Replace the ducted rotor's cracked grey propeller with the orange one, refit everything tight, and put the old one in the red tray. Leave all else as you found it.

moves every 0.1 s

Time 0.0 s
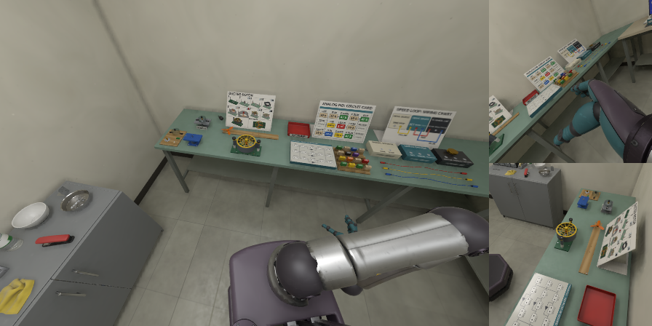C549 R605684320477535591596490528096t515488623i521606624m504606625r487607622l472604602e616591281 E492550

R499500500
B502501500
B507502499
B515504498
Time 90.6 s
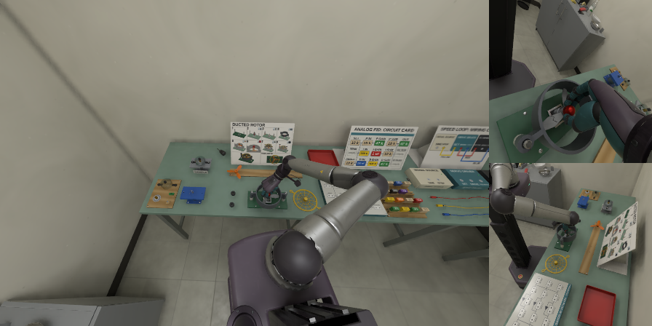C552 R535713361500600500415500447016t513531624i524559624m506564625r490543556l478542551e603616319 E490552

R497499502501503500500t500499500i500501500m500501500
R497500502501512500500t500498500i500503500m499503500
R498500501500525500500t499496500i500504500m500505500
R499500499500542500500t500495500i500508500m500506500r500498504l501498502
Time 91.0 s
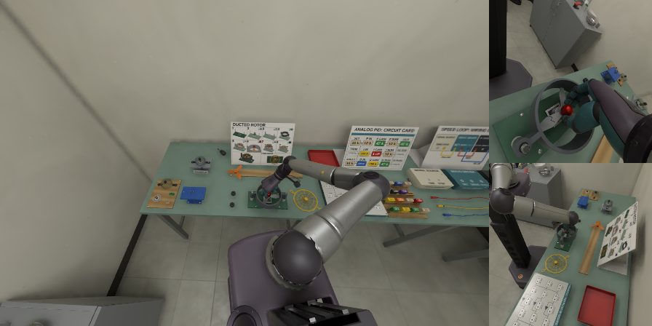C552 R535713361500600500412500452022t514527624i524563625m506566625r490543556l478542551e604616317 E490552

R500499498500556500500t501495500i499508500l500499503
R500499498500566500500t501498500r500498507l500498505
R500498498500568500500i500501500r500500504
R500498499501552501500r500500504
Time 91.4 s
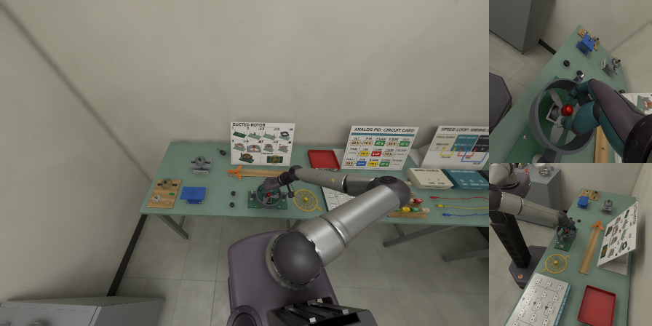C552 R535713362501600500400501508033t514523624i524571625m506571625r490541562l478540555e609608309 E490552

Rt501500500l501500502
Rr500500502
Rr500500502l500500502
Rl500500502
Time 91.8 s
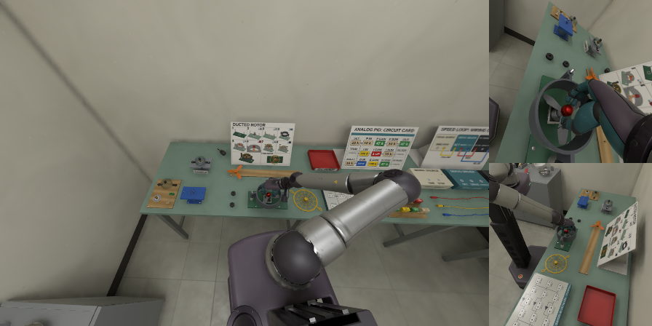C552 R535713362500600500409500542033t515523624i524570625m506571625r490541565l479539558e608601309 E490552

Rr500499501
Rt500505500i500496500m500495500
hold
R499500498i500496500m500495500
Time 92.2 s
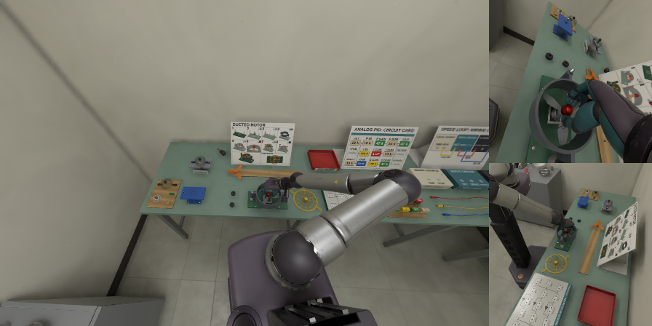C552 R535713362500600500409500543026t515527624i524567625m506567625r490540566l479539559e608600309 E490552

Rt500504500i500496500m500495500
Rt500504500i500496500m500495500
Rt500499500i500496500m500495500
Ri500496501m501500500
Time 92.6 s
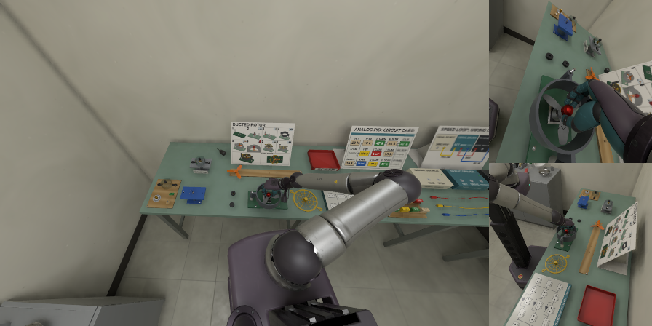C552 R535713361500600500409500542021t515527625i524563625m506563626r490540566l479539559e608600309 E490552

Rt500505499i499499500m500497499
Rt501517496i498496498m500493497r500501498l500500498
Rt503525492i498491496m499488495r500500497
Rt502520494i499492497m500490496l501500497
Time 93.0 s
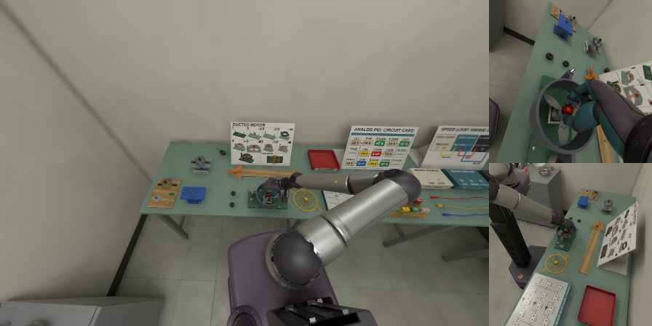C552 R535713361500600500409500542017t515530624i524562625m506562626r491540564l478540558e608600309 E490552

Rt502518494r500500497
R499499499500499500500r500500497l501501498
R499499499500489500500r500500497l500500498
R499499499500477500500
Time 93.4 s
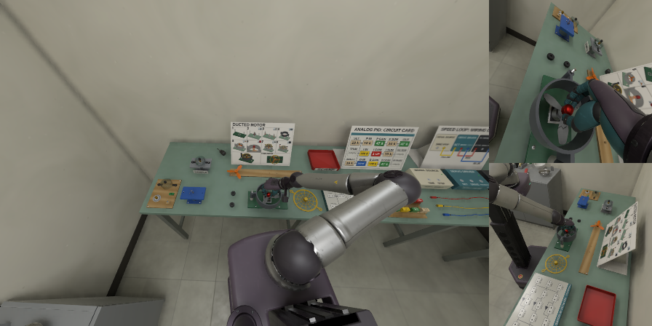C552 R535713361500600500407500538017t515530624i524562625m506562626r491540561l479540555e608601308 E490552

R499499499500464500500r499500497l500500498
R499499499500456500500t501520493m499490495l500501498
R499499499500453500500t502522492i498491497m499489495r500501497l500501498
R499499499499455500500t502525491i498489496m499488494l500501498
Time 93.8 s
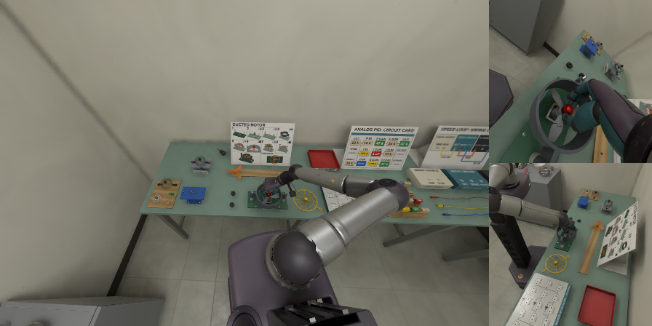C552 R535713361500600501400500494016t516530624i524562625m505562625r490540557l478541552e609612308 E490552

R499499499499467500500t502526490m500487494
R499499499499480500500r500501499l500501499
hold
hold
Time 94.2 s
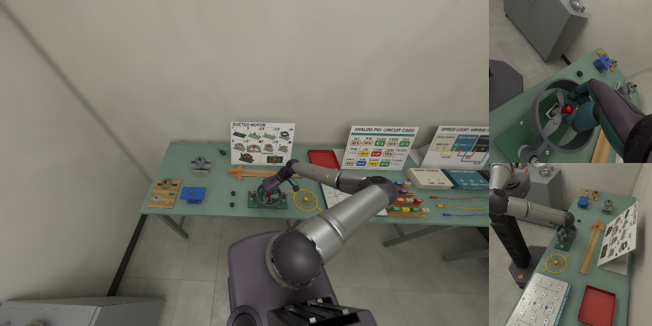C552 R535713361500600500404500472016t516531624i524562625m506561625r490541556l478542551e607616313 E490552

R499499498500499500500t500518494i498492497m500491496r499502499
Ri498493498
R499499498500498500500t500521493i498491497m500490496
R499499499500489500500
R499499499500475500500
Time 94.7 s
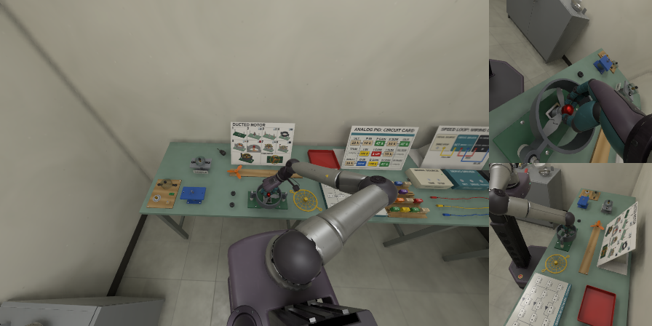C552 R535713361500600500405500469017t515530624i524562625m506562625r490543556l478542551e606616314 E490552

R499499499500455500500t500519494i499492498m500491496
R499499499500438500500
R499499499500426500500
R499499499500420500500t500518495i499493498
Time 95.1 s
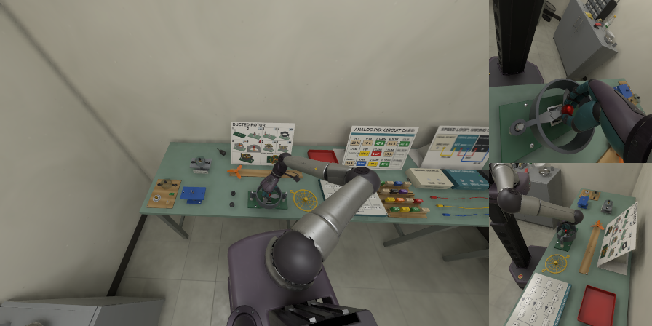C552 R535713361500600500436500423017t515530624i524561625m506562625r490543556l478542551e598617325 E490552

R499499499500418500500t500517495m500492497
R499499499500417499500i499494498
R499499499500417499500
R499499499499416499500e457485529
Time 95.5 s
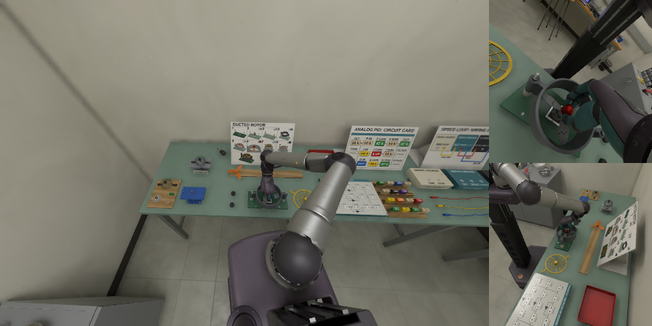C552 R535713361499600501517501402017t515530624i524561625m506561625r490543556l478542551e583614339 E490552

R499499499499416499500
R499499499500417499500
R500499499500417499500
R499499499500417499500e482470506
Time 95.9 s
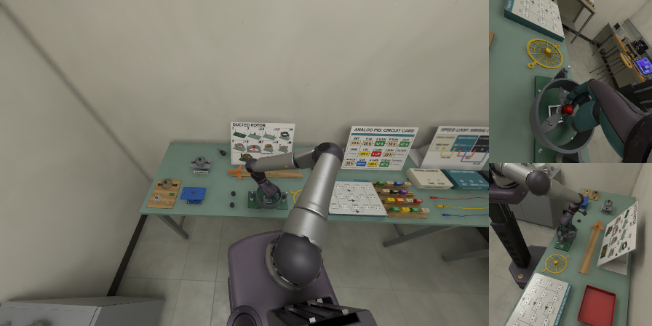C552 R535713361499600500587501451017t515530624i524562625m506562625r490543556l478542551e573607345 E490552

R499499500500416499500
R499499500500416499500e494467497
R499499499500416500500
R499499499500417500500e509465487
